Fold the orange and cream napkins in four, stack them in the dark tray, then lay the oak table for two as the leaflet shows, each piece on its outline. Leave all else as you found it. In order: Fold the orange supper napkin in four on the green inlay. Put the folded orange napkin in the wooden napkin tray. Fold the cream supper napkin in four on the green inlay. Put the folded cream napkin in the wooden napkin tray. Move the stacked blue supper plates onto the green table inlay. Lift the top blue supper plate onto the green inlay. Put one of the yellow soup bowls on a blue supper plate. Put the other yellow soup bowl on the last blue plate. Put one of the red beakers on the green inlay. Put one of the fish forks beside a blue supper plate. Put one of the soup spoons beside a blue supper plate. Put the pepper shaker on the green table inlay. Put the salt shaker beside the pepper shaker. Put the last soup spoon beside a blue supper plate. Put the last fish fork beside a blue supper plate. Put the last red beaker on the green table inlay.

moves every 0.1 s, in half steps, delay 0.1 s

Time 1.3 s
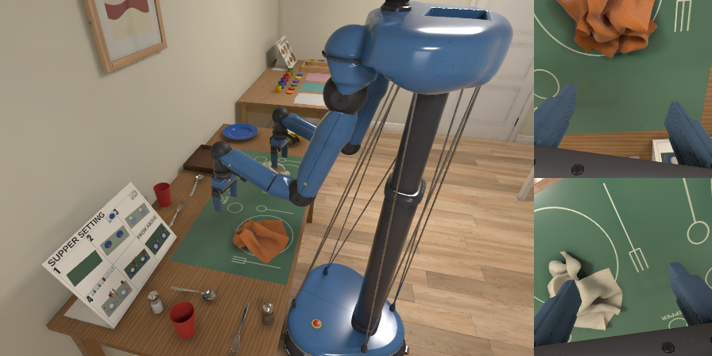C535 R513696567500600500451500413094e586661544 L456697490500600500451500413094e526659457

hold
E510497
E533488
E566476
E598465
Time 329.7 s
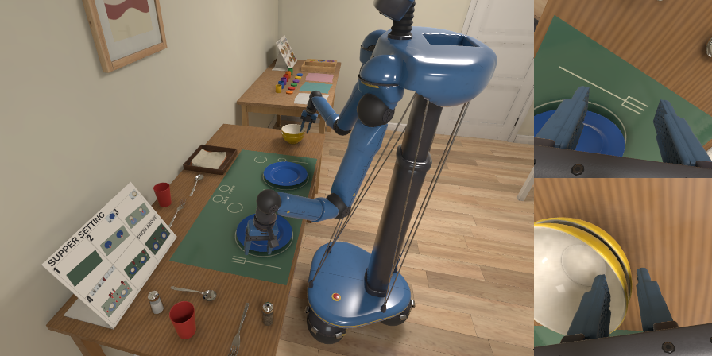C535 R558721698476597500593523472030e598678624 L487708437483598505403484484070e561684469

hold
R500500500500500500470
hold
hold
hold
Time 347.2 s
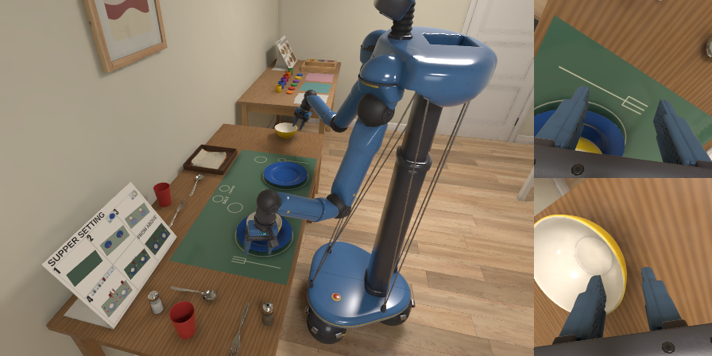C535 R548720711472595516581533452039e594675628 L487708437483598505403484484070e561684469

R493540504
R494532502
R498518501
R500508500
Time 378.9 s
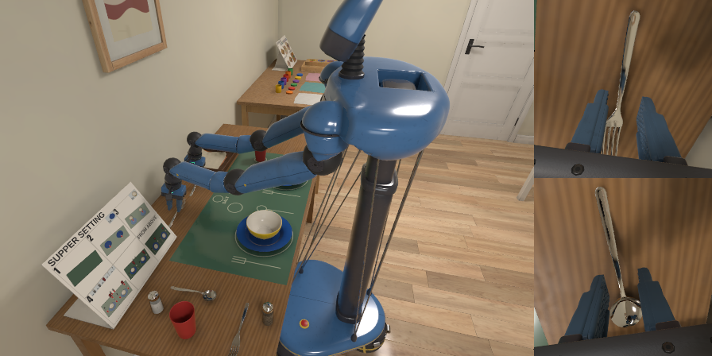C535 R404731583486599502402486515033e490666565 L392731523486599503402486517033e470666482

R502508499500500500497 L500508500500500500497
R502514499 L500514500
R500516500 L500518500
R502518499 L500520500
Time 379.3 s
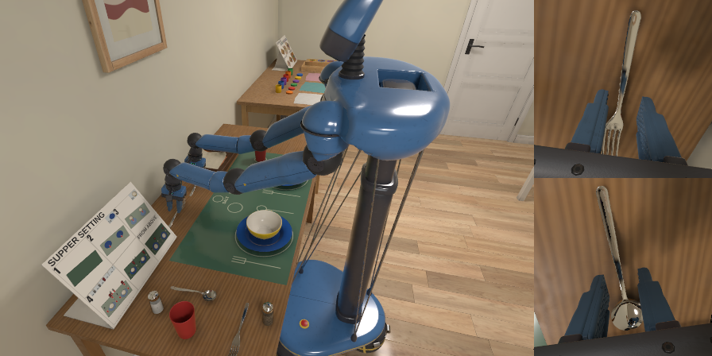C535 R405733583486599502402486515033e490666565 L392733523486599503402486517033e469665483

R502520499 L500520500498498501495
R502520499500500500495 L500520500
R502516499 L498518501
R502512499 L500512500
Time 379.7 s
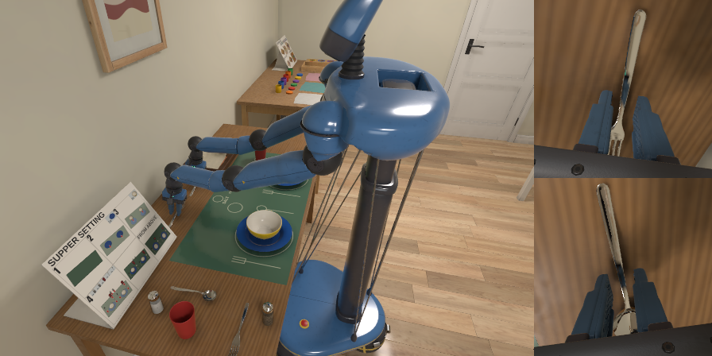C535 R405737583486599502402486515025e490665565 L392738523486599501402486516025e468662484

R502508499 L500506500
hold
hold
R500498500
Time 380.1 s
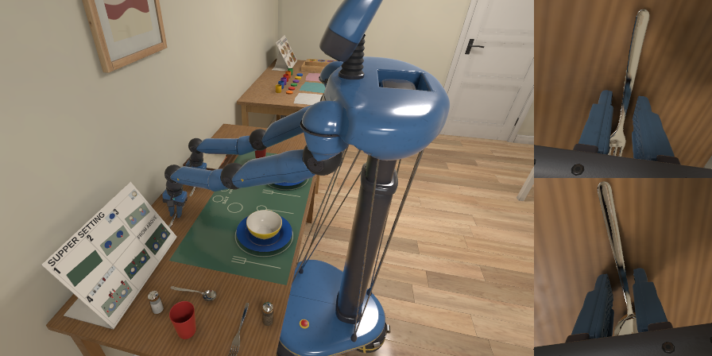C535 R405739583486599502402486515025e490665565 L392740523486599502402486516025e467660484

hold
hold
R500500500500500500475 L500498500500500500476
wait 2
L500500500
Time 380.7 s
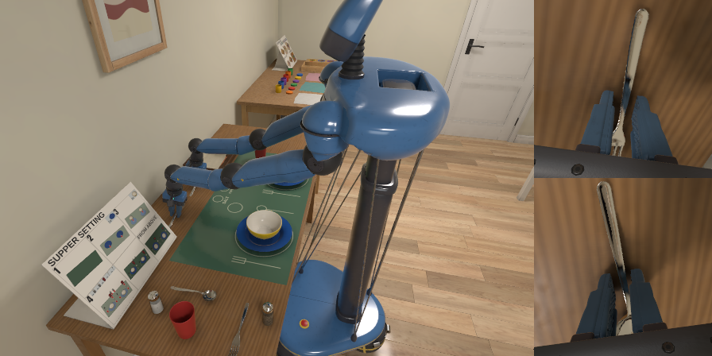C535 R405739583486599502402486515012e490665565 L392740523486599502402486516015e467660484

hold
hold
R500498500
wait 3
R500494500e501494498 L500494500e503500497
R500482500e501484498 L500482500e503490497
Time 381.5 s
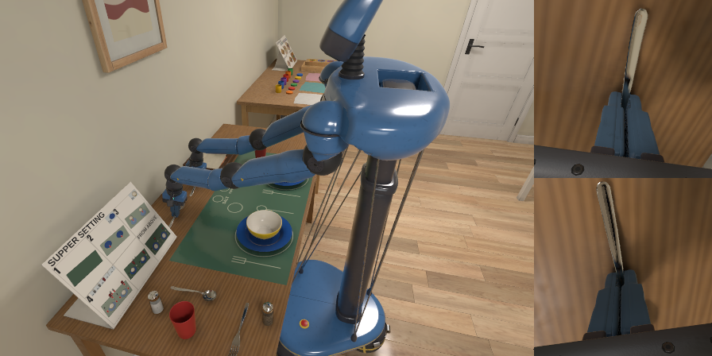C535 R405739583486599502402486515006e490665565 L392740523486599502402486516007e467660484

R502466499e502474499 L502468499e503476497
R502454499e504466499 L502454499e505472496
R502452499e504466499 L502450499e505472496
R502458499e502466499 L500456500e503468497
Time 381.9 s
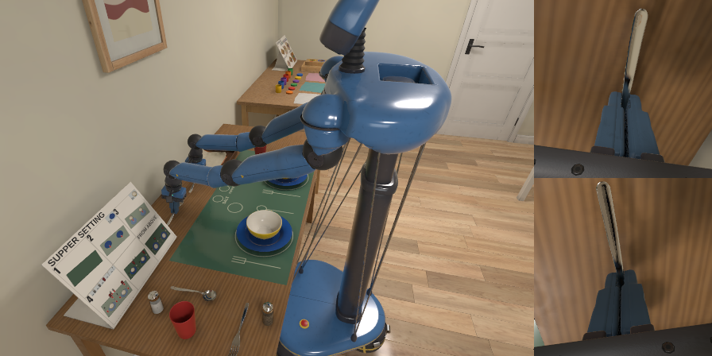C535 R405732583486599502402486515006e490660565 L392733523486599502402486516007e467656484

R502464499e499464498 L500466500e500464500
R500466500e499464498 L500466500e500464500
R500464500e499464498 L500462500e502466499
R500462500e500464500 L500462500e502466499
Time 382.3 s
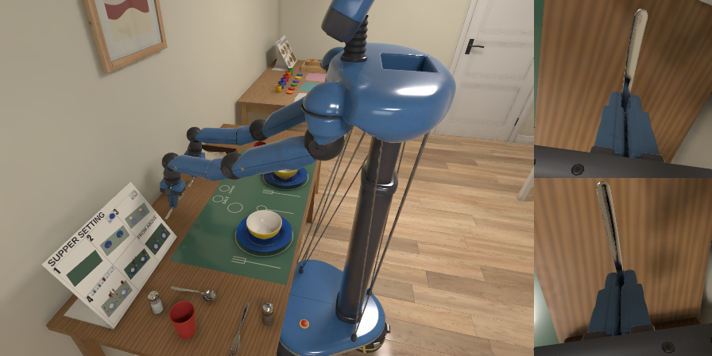C535 R405725583486599502402486515006e490652565 L392725523486599502402486516007e468648484

R502464499e500466500 L502466499e502466499
R502466499e500464500 L502466499e500464500
R500466500e499462498 L500464500e500464500
R500468500e499462498 L500468500e500462500
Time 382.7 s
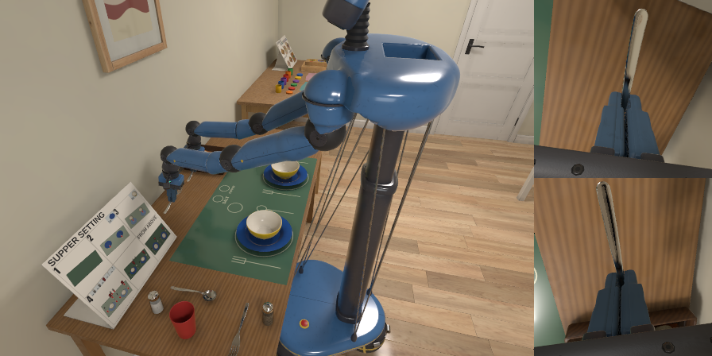C535 R405716583486599502402486515006e490644565 L392716523486599502402486516007e468640484

R502480499e498464499 L500482500e496458501
Re498480499 Le496476501
L500498500
hold
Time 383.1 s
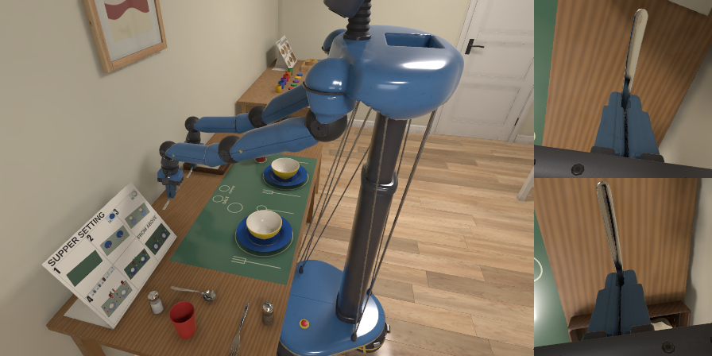C535 R405712583486599502402486515006e490638565 L392712523486599502402486516007e467633484

R498498501
hold
B497498500
B488492500
